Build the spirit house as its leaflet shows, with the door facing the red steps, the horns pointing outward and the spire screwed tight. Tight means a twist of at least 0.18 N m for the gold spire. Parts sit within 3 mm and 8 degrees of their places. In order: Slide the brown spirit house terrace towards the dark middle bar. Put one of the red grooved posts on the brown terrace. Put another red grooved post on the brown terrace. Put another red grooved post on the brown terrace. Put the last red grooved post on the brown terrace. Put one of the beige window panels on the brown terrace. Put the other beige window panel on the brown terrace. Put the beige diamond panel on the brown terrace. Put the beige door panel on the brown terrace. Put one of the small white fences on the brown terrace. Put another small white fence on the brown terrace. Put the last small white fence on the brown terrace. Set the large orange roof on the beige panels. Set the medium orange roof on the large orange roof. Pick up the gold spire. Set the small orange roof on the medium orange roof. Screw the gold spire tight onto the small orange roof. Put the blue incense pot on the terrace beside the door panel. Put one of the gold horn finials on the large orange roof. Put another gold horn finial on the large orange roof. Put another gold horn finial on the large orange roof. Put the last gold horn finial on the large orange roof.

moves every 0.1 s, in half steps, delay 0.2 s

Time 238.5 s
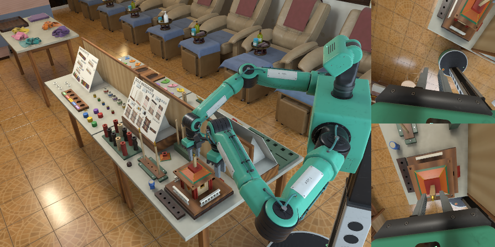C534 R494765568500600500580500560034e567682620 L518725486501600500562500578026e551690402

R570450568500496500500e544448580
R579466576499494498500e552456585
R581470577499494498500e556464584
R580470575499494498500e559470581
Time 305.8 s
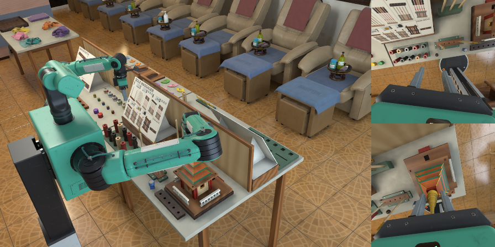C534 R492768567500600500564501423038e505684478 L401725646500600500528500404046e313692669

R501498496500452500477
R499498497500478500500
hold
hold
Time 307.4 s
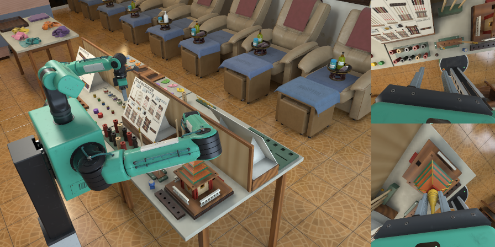C534 R492768567499600500479500402026e504682479 L401725646500600500528500404046e313692669

R499500497500604500500
R499500497500604500500e497492508
R501498496500602500500
R501500496500604500500
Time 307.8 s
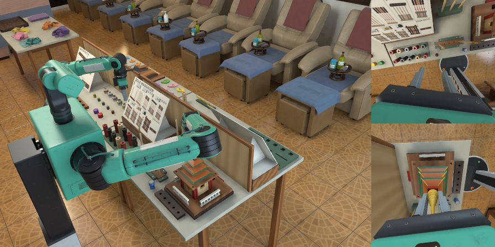C534 R492768567500600500417500444026e504680480 L401725646500600500528500404046e313692669

R499500497500604500500e498492506
R501500496500604500500
R501500496500602500500
R499500494502602501500e497492508
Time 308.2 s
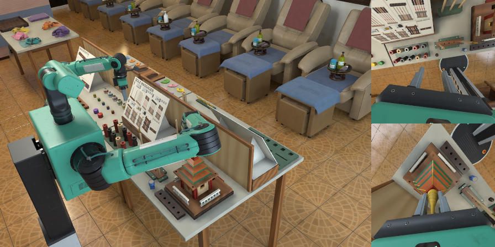C534 R492769567500600500404500526026e503677481 L401725646500600500528500404046e313691669

R498500496502602501500
R498500496500604500500
R499500494500604500500e496488509
R499500494500604500500
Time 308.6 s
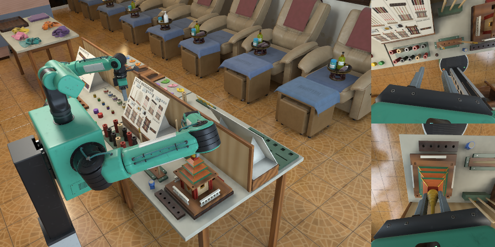C534 R492769567500600500440500580026e502675482 L401725646500600500528500404046e313691669

R498500496500604500500
R498500496500604500500e495488511
R498500496502602501500
R498500496502602501500
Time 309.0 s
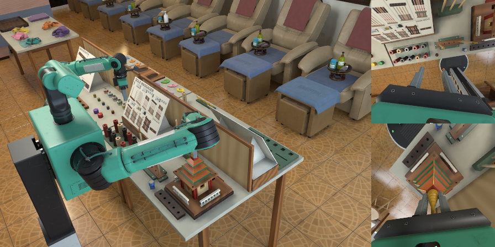C534 R492769567500600500522500598026e501672483 L401725646500600500528500404046e313692669

R498498496500594500500e494484513
R498498496500574500500
R499498497500548500500
R499498497500522500500
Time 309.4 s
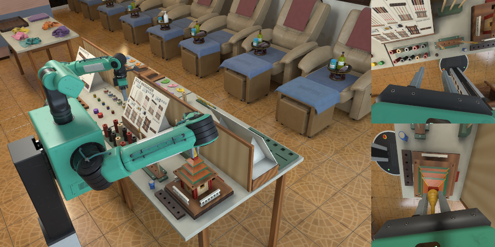C534 R492769566500600500574500567026e500668485 L401725646500600500528500404046e313691669

hold
hold
R499498497500500500511
hold
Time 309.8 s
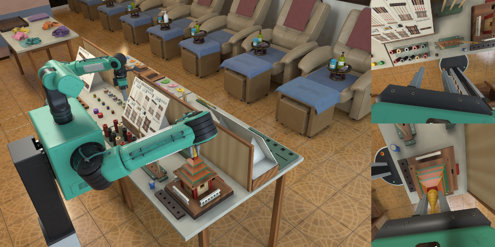C534 R492769566500600500583500555026e500668485 L401725646500600500528500404046e313691669

hold
hold
hold
R499500497500484500500
R499500497500464500500
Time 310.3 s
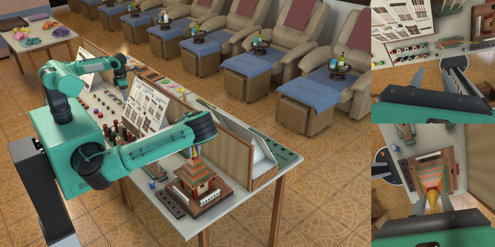C534 R492769566500600500583500555037e500668485 L401725646500600500528500404046e313691669

R499498497502438501500
R499498497502414501500
R499498497500400500500e505516496
R501500498501396498500
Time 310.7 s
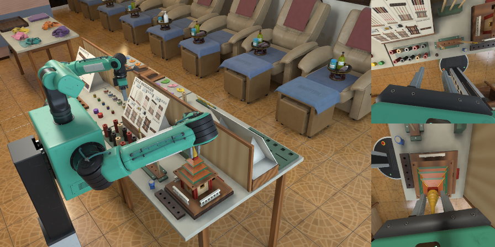C534 R492769567499600500560500580037e501671483 L401725646500600500528500404046e313691669

R500498500501398498500
R499498497500398500500
R499498497500396500500
R499500497500396500500e503512499
